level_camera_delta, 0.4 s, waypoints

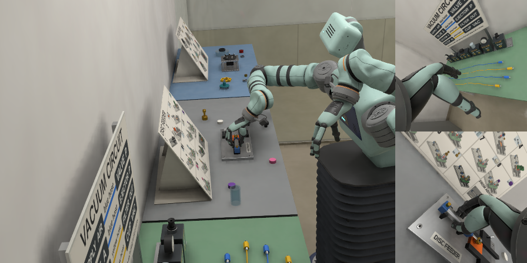R 87 883 1712, -2 100 3, -100 -2 2, 13, tips 13 27 104, 20 52 105, 6 52 105. L 276 583 1094, 0 100 0, 73 0 69, 81, tips 13 10 103, 18 -89 104, 3 -90 105. Base. Camera 922, -3 43 90, 100 7 0

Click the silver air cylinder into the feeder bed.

R500497500499500499488t500500500i500500500m500500500 L500500501500500500500t500500500 B500501500
